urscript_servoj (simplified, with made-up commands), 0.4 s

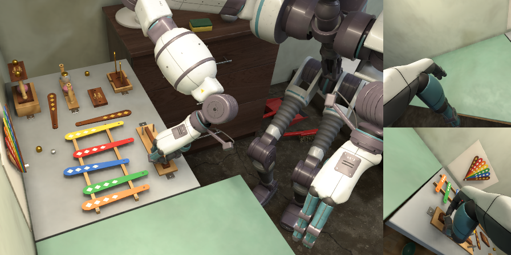R joints -35 145 58 119 57 -97 108, 706 -195 26, -3 -35 -94, 87 -47 15, 0, tips 24 46 133, 28 69 135, 8 55 81. L joints 110 52 -47 109 62 -97 43, 772 273 251, 0 0 -100, -100 0 0, 119, tips 22 14 152, 30 -130 154, 6 -130 154. Torso joints 289. Base. Camera 1324 327 920, -60 -41 -68, -60 80 5
right: servoj([-0.6100, 2.5223, 1.0042, 2.0844, 0.9941, -1.6935, 1.8894])
right: rq_move(255)
right: set_thumb([0.024, 0.046, 0.133])
right: set_index([0.028, 0.069, 0.135])
right: set_middle([0.008, 0.055, 0.081])
left: servoj([1.9266, 0.9106, -0.8156, 1.9058, 1.0764, -1.6962, 0.7573])
left: rq_move(0)
left: set_thumb([0.022, 0.014, 0.152])
left: set_index([0.030, -0.130, 0.154])
left: set_middle([0.006, -0.130, 0.154])
set_torso([0.289])
set_base([0.000, 0.000, 0.0000])

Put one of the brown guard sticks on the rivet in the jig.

right: rq_move(240)
right: set_thumb([0.024, 0.038, 0.133])
right: set_index([0.027, 0.077, 0.135])
right: set_middle([0.008, 0.055, 0.088])
set_base([0.000, 0.000, -0.0002])
